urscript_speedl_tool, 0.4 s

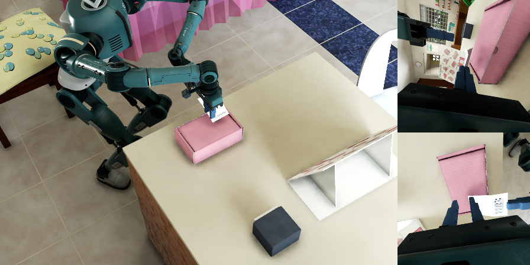R -22 1351 1173, 0 100 1, -52 -1 85, 26. L -43 1388 1306, 54 17 -83, -8 99 15, 0. Base. Camera 1536, -4 78 62, 100 5 0

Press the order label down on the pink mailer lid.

speedl(in_tool([0.000, 0.000, 0.000, 0.00, 0.00, 0.00]), a=5) # right
rq_move(194) # right
speedl(in_tool([0.102, -0.017, 0.096, 0.00, 0.02, 0.00]), a=5) # left
rq_move(255) # left
set_base([0.000, 0.000, 0.000])
